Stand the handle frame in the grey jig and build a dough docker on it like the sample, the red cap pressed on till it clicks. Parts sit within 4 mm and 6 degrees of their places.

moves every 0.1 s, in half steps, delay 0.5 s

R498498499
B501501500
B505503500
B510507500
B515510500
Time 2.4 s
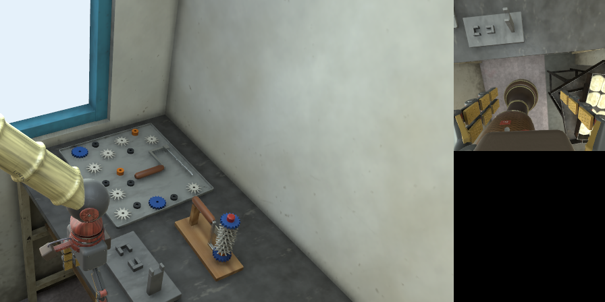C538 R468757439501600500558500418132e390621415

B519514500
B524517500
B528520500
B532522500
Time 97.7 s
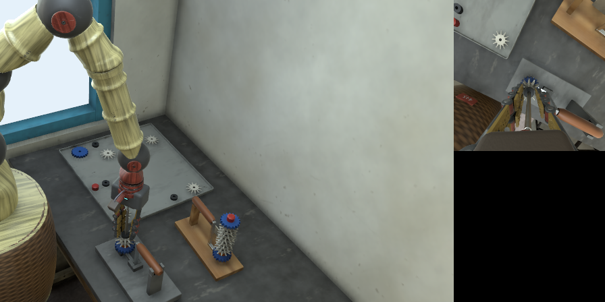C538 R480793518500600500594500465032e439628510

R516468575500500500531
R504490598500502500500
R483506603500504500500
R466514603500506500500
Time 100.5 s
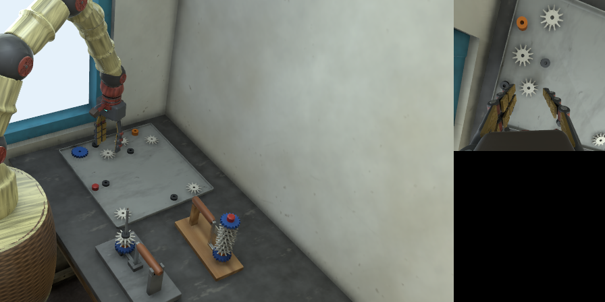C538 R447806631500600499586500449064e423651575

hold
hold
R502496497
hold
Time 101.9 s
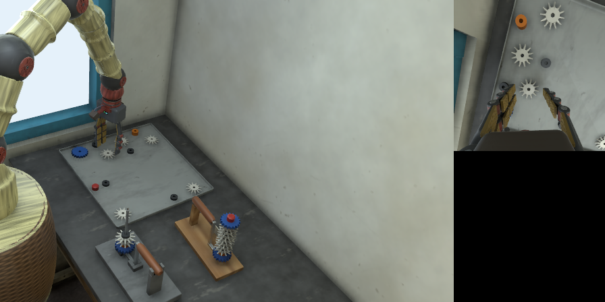C538 R447810631500600500585500448064e423653577

R500498497501500498460
R500498497500500500460
R500498497500500500460
hold
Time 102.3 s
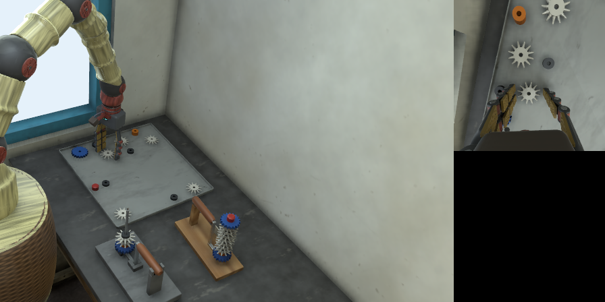C538 R447815631500600500585500447064e425657579

hold
R500498497500500500460
R500498497500500500490
R500498497500500500490
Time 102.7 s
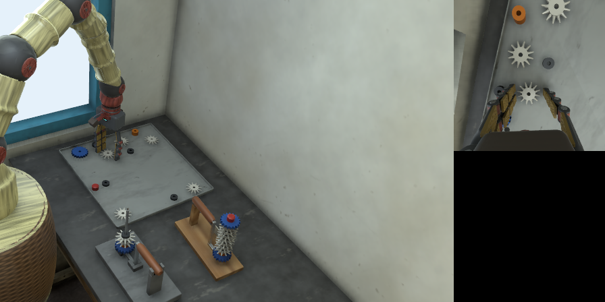C538 R447816631500600500585500447064e425657579

R500498497500500500490
hold
hold
hold
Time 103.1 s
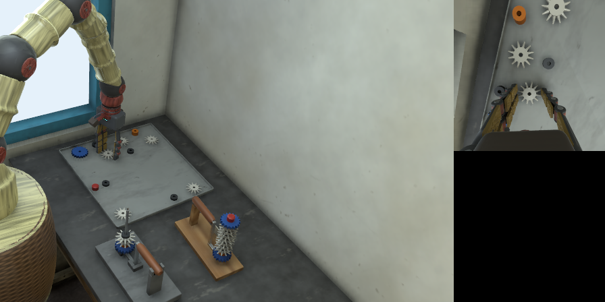C538 R447815631500600500585500447054e425657579

hold
hold
R501470488
R505442476
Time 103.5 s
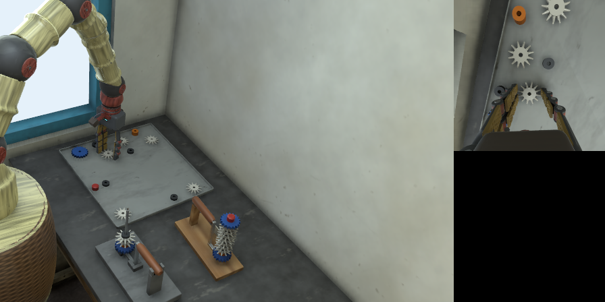C538 R447815631500600500585500447053e425657579

R517428448
R526436415
R533444398500492500500
R534448397498484499500
R533452398497480500500
R533452398497482500500
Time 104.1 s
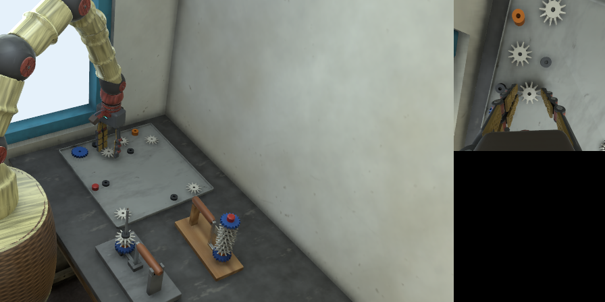C538 R448810629500600500585500448053e424652576

R534450397497482500500
R533450394498482499500
R532450395498482499500
R532450395498482499500
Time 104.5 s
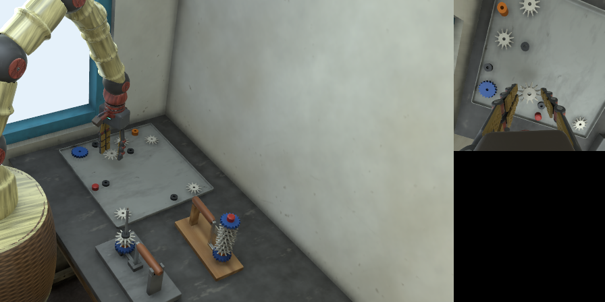C538 R454798610500600501588501452053e425640561

R534450397498482499500
R534452397497482500500
R534450397497482500500
R534450397497482500500
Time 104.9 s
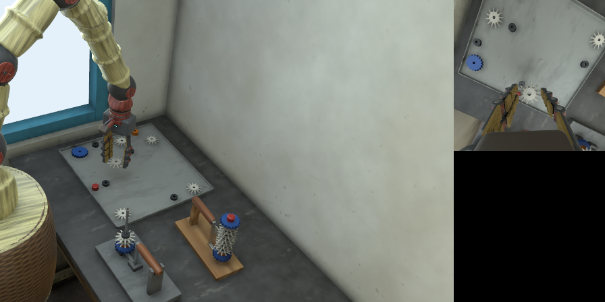C538 R461789589500600501593501464053e425631545

R534450397498486499500
R534450397498488499500
R534450397
R534452399
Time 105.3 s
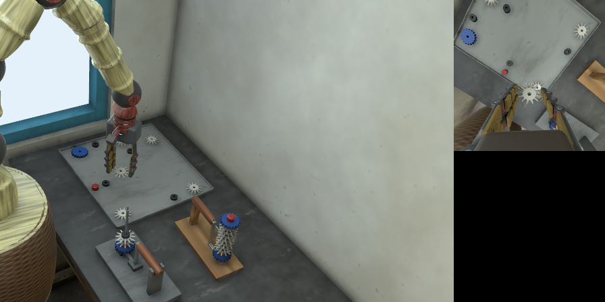C538 R468779568500600501597501476053e423623529

R531458414
R522468435
R513480465
R505490486
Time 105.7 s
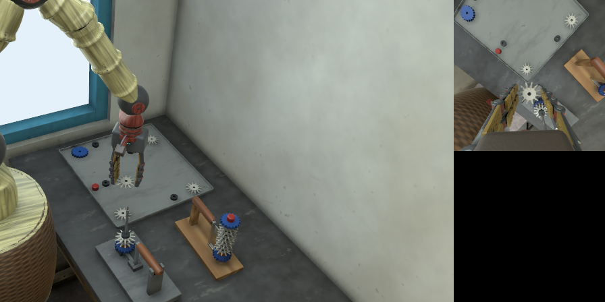C538 R474770549500600501599501486053e417618515

hold
R500498500
hold
hold
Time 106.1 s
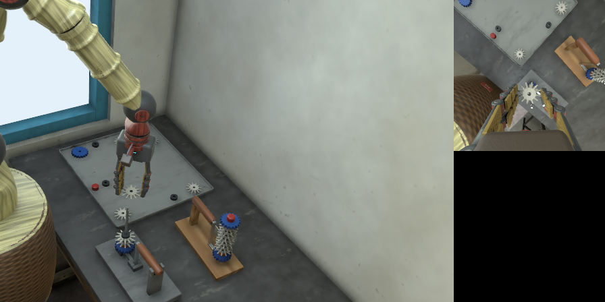C538 R481761529500600501599500488053e412616508

R498498499
hold
R497498500
hold
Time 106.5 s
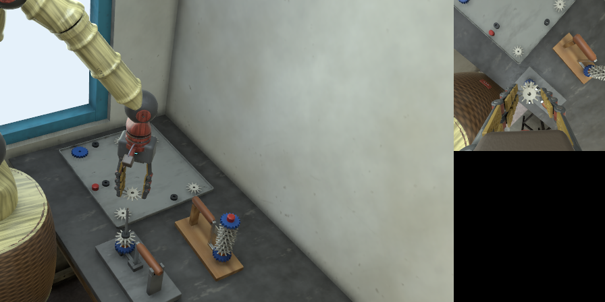C538 R481760527500600500599500488053e412615507

hold
hold
hold
hold
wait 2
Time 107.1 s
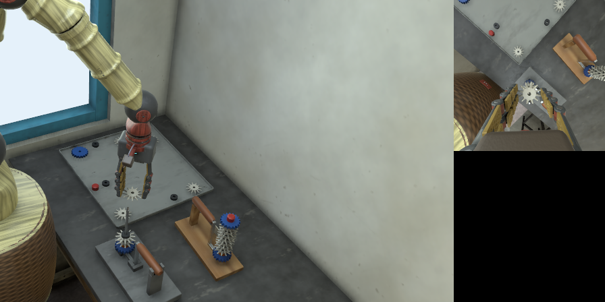C538 R481761527500600500599500488053e412615507

hold
R496498478
R493498458
R490502451
R492508460
R495516477
R499520492
R498518499
R497512500
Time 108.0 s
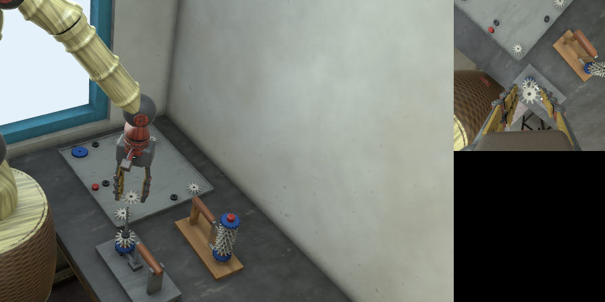C538 R481761523500600500599500488053e411615506

R498506499
R497504498
R498504499
R498504499
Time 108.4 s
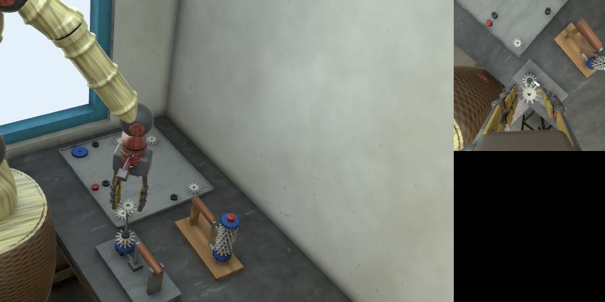C538 R480765518500600500599500488053e413616505

hold
hold
hold
hold
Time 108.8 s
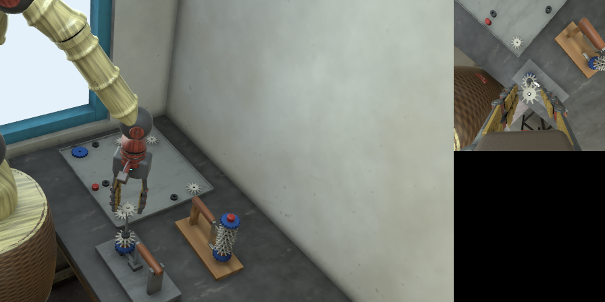C538 R480767518500600500599500488053e414617505

hold
R498522499
R498548499
R498568499
R500568500
R496566499
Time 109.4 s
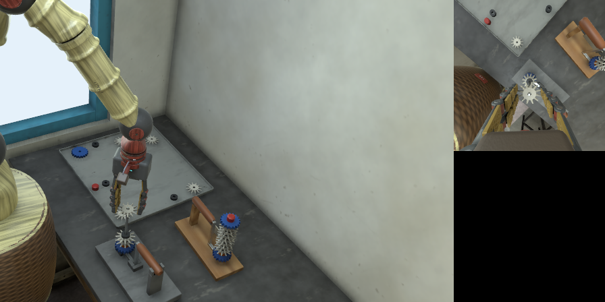C538 R480767518500600500599500488053e415617506

R496558499
R497542498
R497526498500500500511
hold
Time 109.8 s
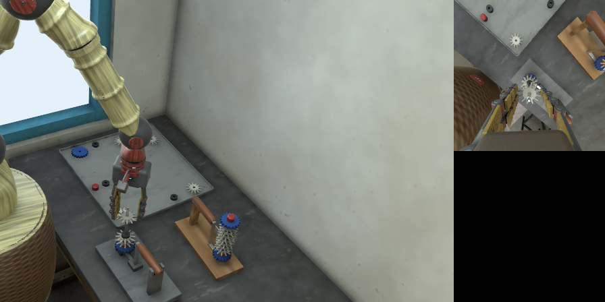C538 R480776518500600500599500488053e423620507

hold
hold
R498498499
hold
